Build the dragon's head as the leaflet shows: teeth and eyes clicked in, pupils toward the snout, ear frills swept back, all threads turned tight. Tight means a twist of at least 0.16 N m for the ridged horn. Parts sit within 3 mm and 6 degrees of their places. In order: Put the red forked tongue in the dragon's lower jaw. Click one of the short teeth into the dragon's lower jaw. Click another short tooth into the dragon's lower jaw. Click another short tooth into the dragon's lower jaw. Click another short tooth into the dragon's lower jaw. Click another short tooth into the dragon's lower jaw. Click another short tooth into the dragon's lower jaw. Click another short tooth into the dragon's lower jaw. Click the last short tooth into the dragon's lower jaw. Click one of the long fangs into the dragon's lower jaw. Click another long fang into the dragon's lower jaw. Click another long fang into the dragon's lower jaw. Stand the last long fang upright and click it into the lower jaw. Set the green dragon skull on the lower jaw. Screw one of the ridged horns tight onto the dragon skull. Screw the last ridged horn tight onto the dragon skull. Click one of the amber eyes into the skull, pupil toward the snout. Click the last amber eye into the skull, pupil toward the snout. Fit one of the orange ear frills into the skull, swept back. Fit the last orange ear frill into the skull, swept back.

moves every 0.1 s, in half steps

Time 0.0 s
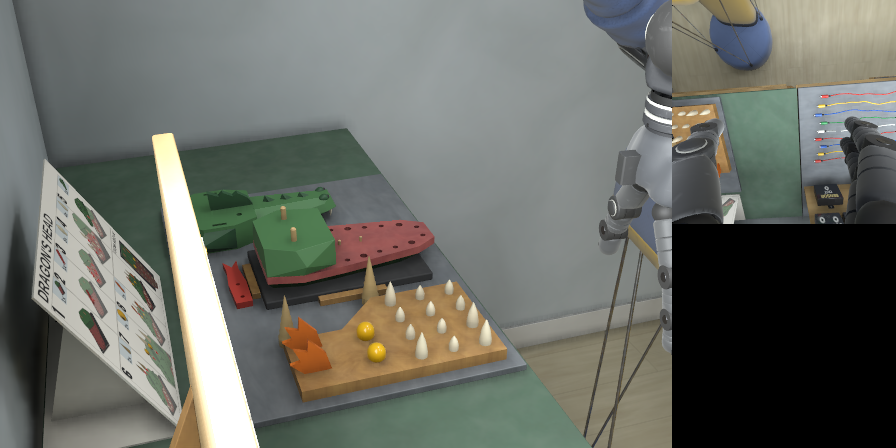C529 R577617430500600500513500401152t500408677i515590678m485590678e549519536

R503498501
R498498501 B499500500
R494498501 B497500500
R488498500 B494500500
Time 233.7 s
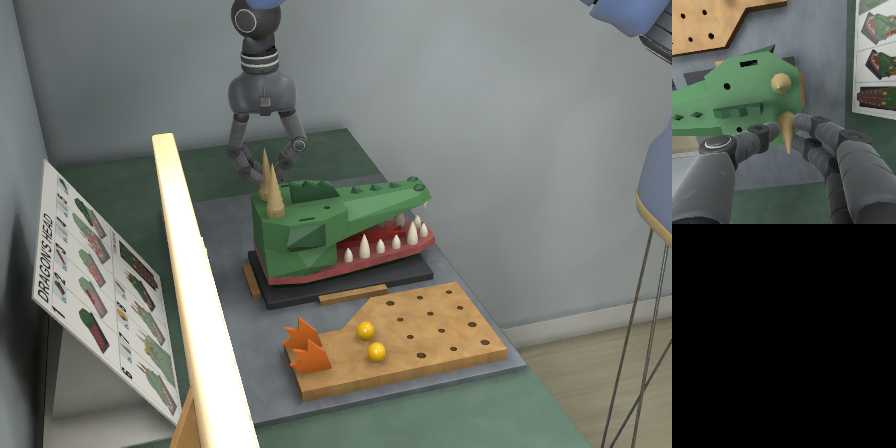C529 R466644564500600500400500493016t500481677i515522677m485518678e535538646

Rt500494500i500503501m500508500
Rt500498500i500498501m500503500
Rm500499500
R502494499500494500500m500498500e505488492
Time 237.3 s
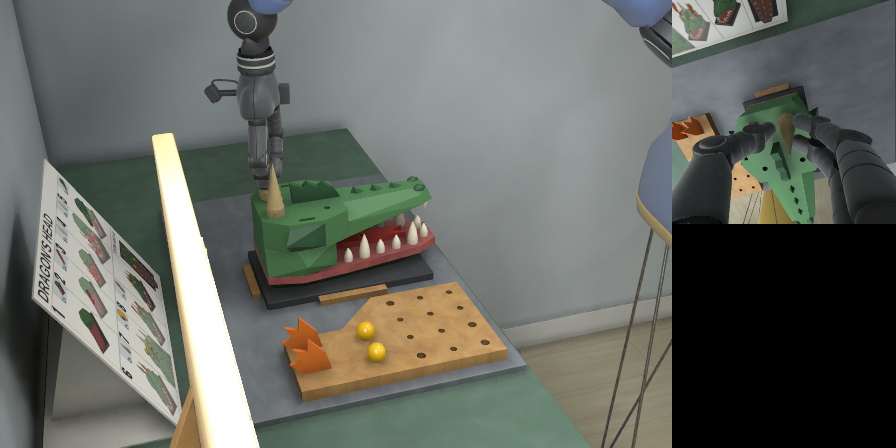C529 R464644562500600500506500600021t500478677i515521678m485521678e546513628

R503498498t500505500i500495500m500495500e490512503
R505496497e488518507
Rt500505500i500494500m500495500
Rt500505500i500494500m500495500
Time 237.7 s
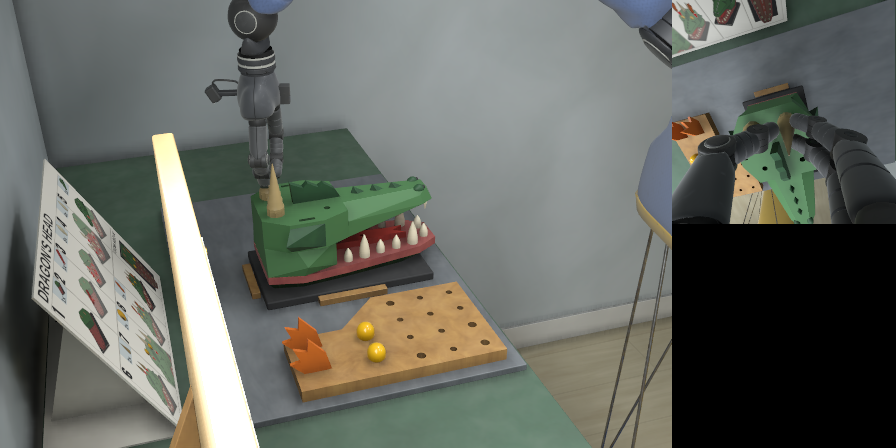C529 R464644562500600500506500600011t500483677i515516679m485517678e545514629

Rt500505500i500499500m500500499
R502498496500504500500t500505500m500500499
R502498496500526500500t500503498i500496498m500496498
R501498497500554500500t500506497i500490497m500491498
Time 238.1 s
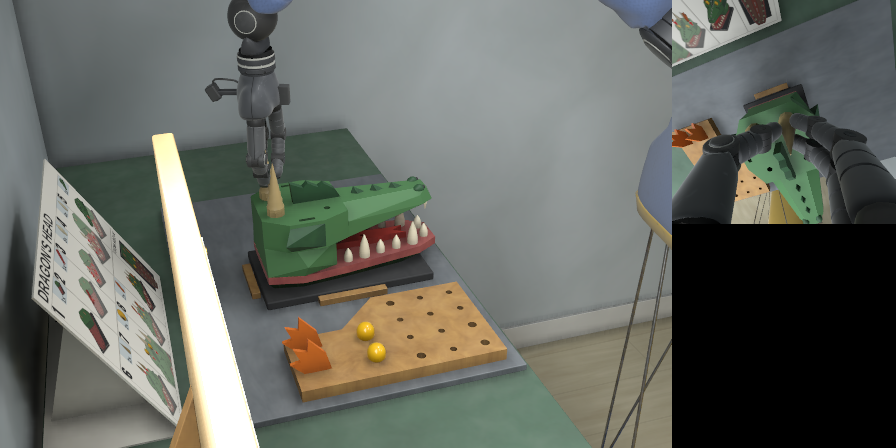C529 R464644562500600500519500598008t500486677i515516679m485517678e545515630

R500498500500580500500t500510495i500487495m500487496
R498496501500598500500
R497498499501606502500t500511495i500488496e477538521
R497496499501606502500i500489496
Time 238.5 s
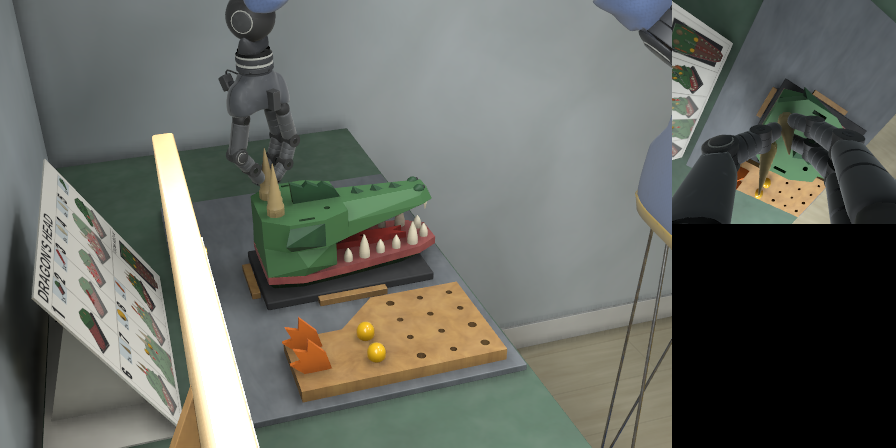C529 R464644563500600500578500562006t500486676i515514678m485515678e541521635

R500496500501606502500
R501498502500606500500e481538523
R501498502500606500500
R501498502501604502500
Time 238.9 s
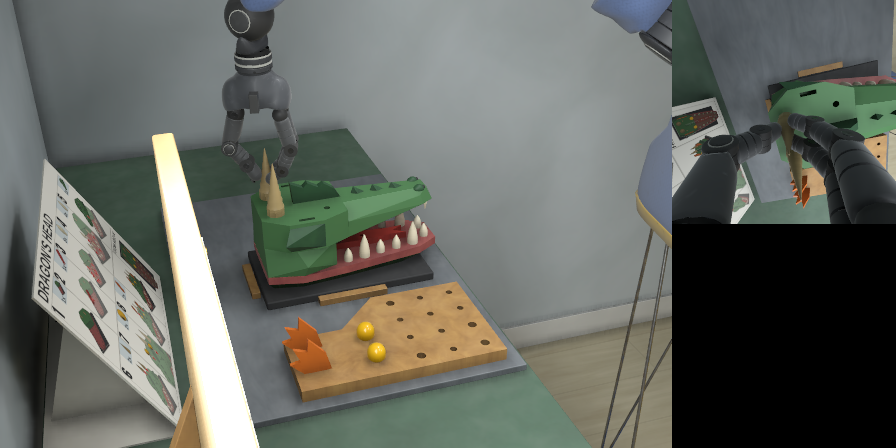C529 R463644563500600500599500490006t500486676i515514678m485514678e538528640

R504498502501602502500e487534517
R504496502501600502500
R505496501500600500500
R505498501500602500500e486530515
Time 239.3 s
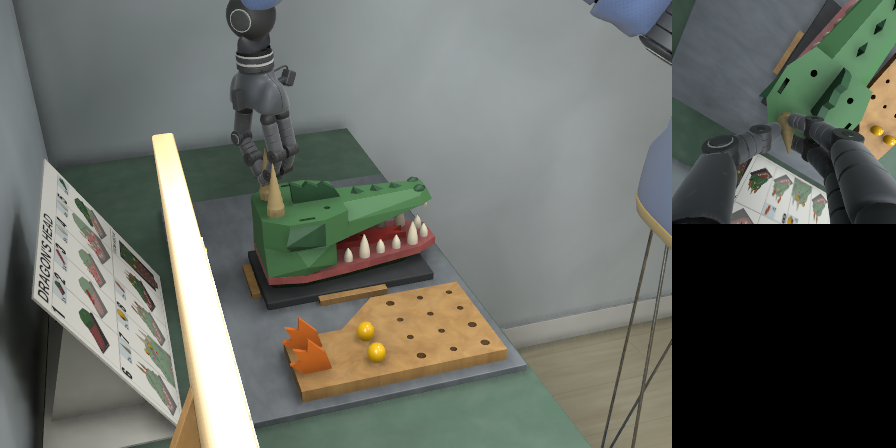C529 R464644564500600500566500425006t500486676i515514678m485514678e536535644

R505498501501602502500
R507496500501600502500
R506496499500600500500e489528509
R506498499500600500500
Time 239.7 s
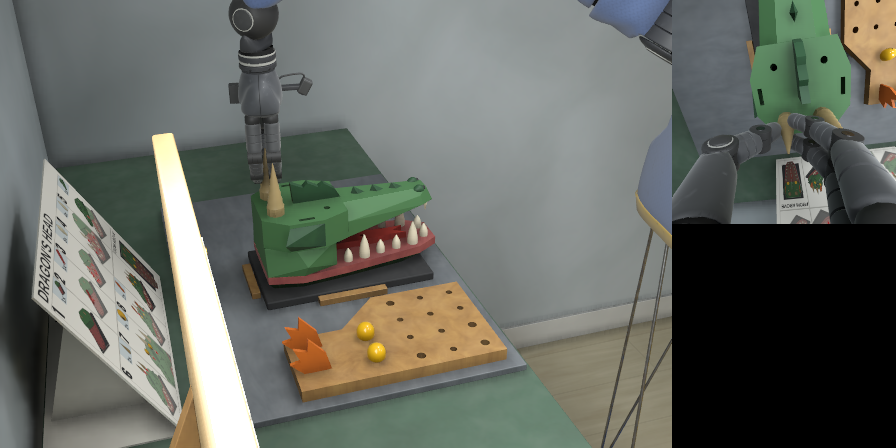C529 R465644565500600500498500400006t500486676i515514678m485514678e534540648

R507498496500598500500
R507496496500596500500e489524502
R507498496502596499500e490522499
R507498496502596499500e492518498
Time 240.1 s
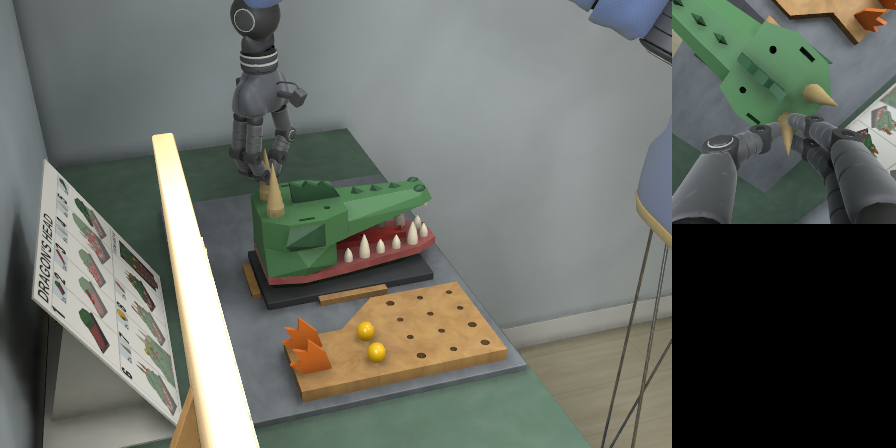C529 R465644564500600500433500425006t500486676i515514678m485514678e532544649

R506498494500594500500e493510497
R506496494501590502500t500512495m500492498e495508496
R505496492500580500500e501490490
R505498492500570500500e510466482
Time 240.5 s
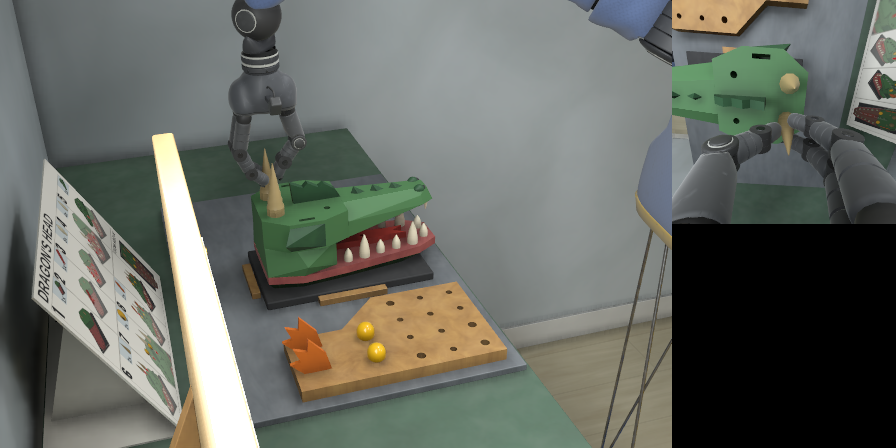C529 R466644564500600500402500479006t500486676i515514678m485514678e532544649

R504496495500546500500e510466482
hold
R503498498
hold
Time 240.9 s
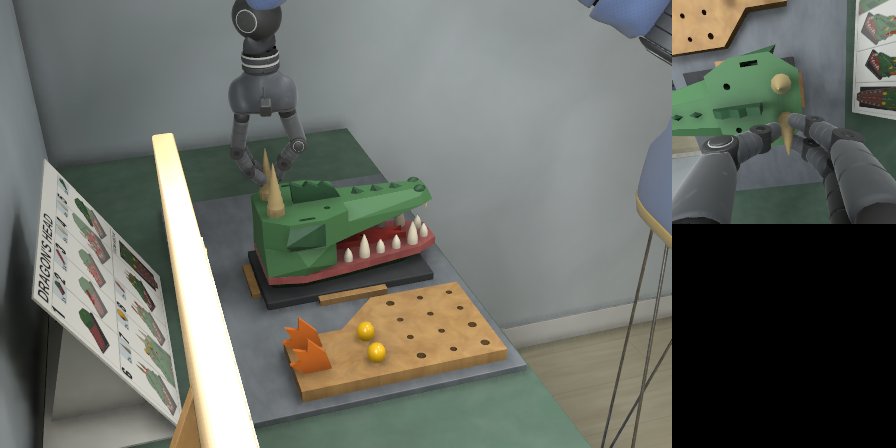C529 R466644564500600500400500493006t500486676i515514678m485514678e534539647

R503498498500500500500t500510496i500490496m500493497
Rt500504499i500496499m500497499e498500497
R503496498t500499500i500501500m500501500e502490492
R503488501500484500500t500498500i500502500m500502500e511472487
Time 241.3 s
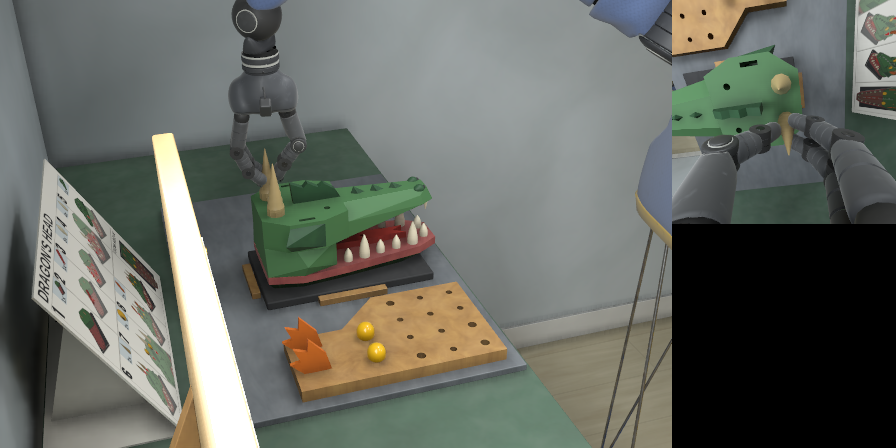C529 R466644564500600501400500492008t500485677i515515679m485515678e535538646

R503480501500466500500t500497500i500503500m500503500e509478492
R501480502500440500500t500496500i500504500m500504500
R500490504499416498500t500494500i500506500m500505500
R499498503499404498500i500504500
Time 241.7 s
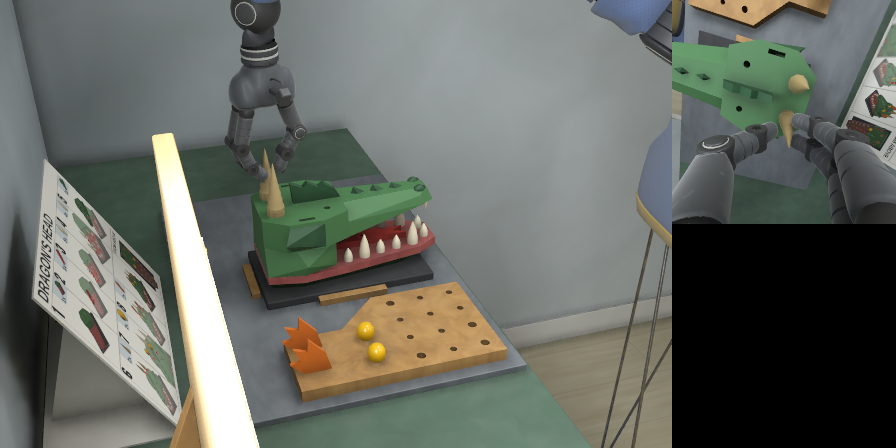C529 R466642564500600500416500445018t500480677i515520679m485519678e537533645

R498498501500402500500i500502499e507478484
R500498500500402500500
R500494500500400500500e509474480
R500496500500398500500
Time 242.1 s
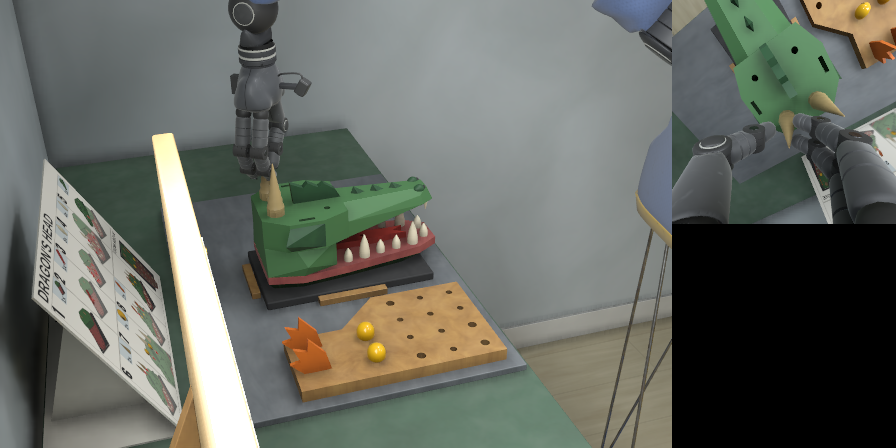C529 R465642565500600500474500403021t500478677i515521678m485521678e539527642

R499496498500398500500e511474475
R497498499500398500500
R499496498500396500500
R498496497500396500500e511474472
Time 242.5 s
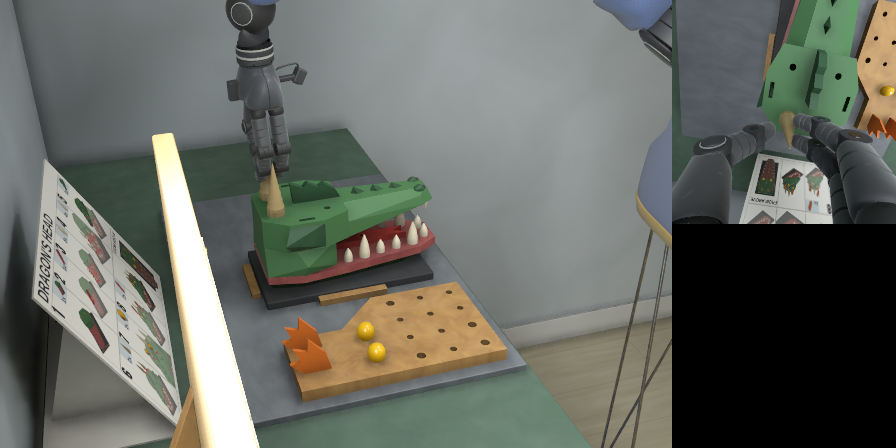C529 R464642565500600500548500412021t500478677i515521678m485521678e542521637

R500498496500396500500
R499496494500396500500e513472467
R499496494500394500500
R500496493498392501500e513472464
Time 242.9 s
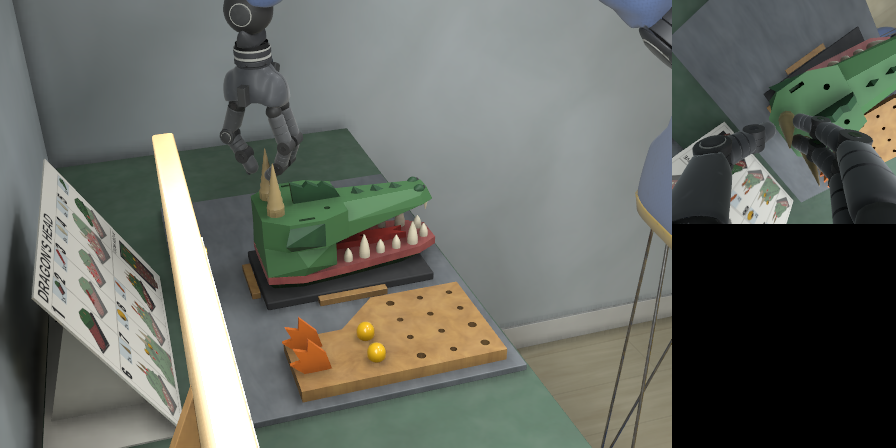C529 R463642564500600501596500471021t500478677i515521678m485521678e546514630

R501496495498394501500
R504496495500398500500
R503496493500402500500e504492479
R503498493500402500500e498502492
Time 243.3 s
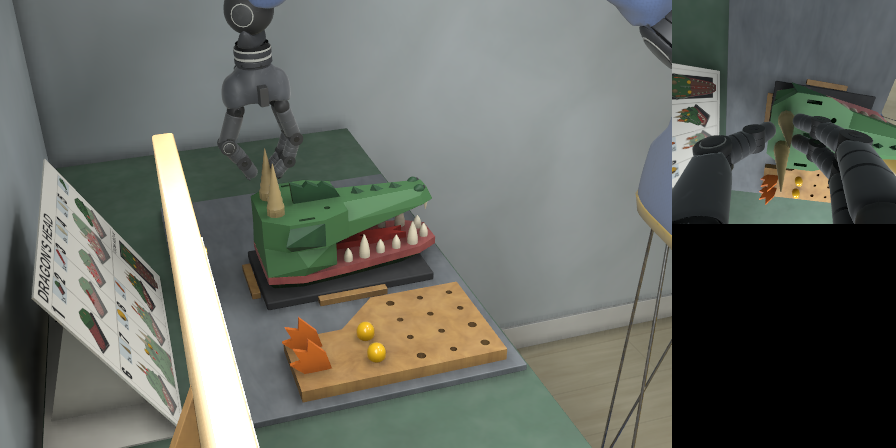C529 R463642563500600501590500544021t500478677i515521678m485521678e549509624

R504498495500402500500e496506500
R507496496500402500500e496504500
R507496496500402500500e496504500
R507496496500408500500e491510508
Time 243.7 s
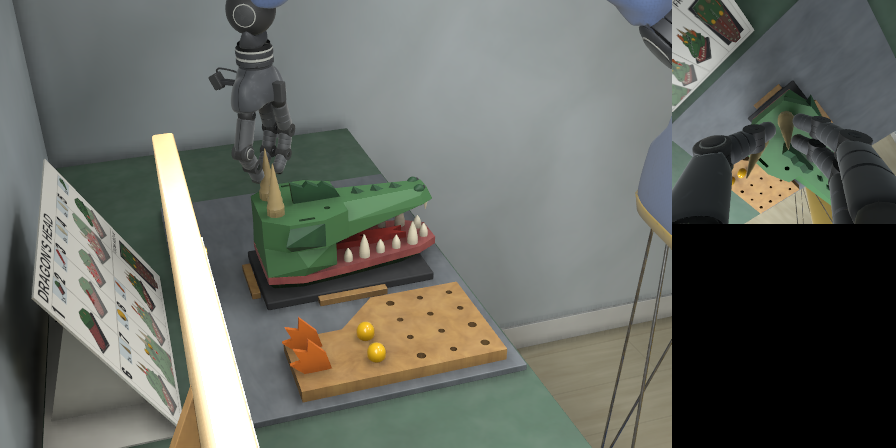C529 R464642562500600501538500593021t500478677i515521678m485521678e549508624

R507498496500420500500e482524520
R503504498500444500500e478534525
R502514499e475536520
R503514498500494500500e479528512
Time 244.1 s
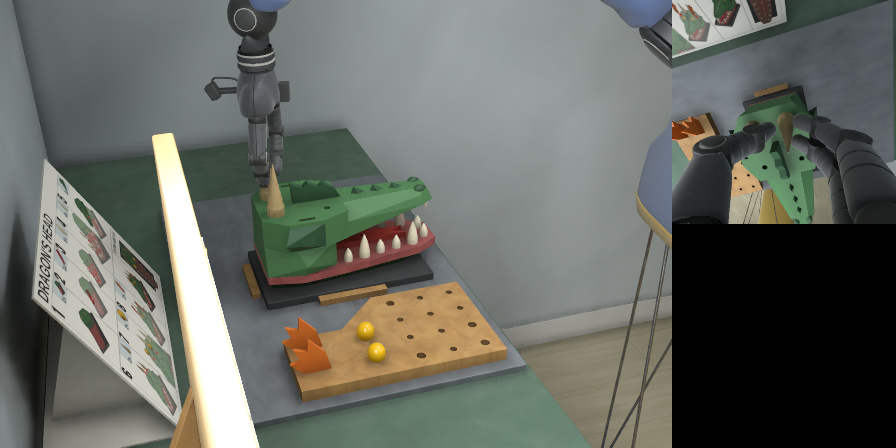C529 R464644563500600500506500600021t500478677i515521678m485521678e546513629

R502506496
hold
hold
hold
R503496498t500505500i500496500m500494500
